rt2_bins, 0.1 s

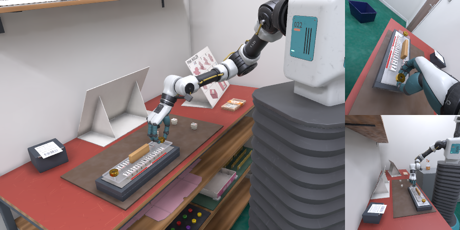R 378 -387 86, -1 0 -100, 94 35 -1, 21, tips 15 30 124, 23 67 125, 6 65 125, -10 41 58, -21 40 53. Base. Camera 641 618 637, -28 -87 -40, -94 33 -7

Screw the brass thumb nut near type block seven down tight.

0 128 128 128 128 129 95 237 128 128 128 128 128 128 128 128 128 128 128 128 128 129 127 128 128 128
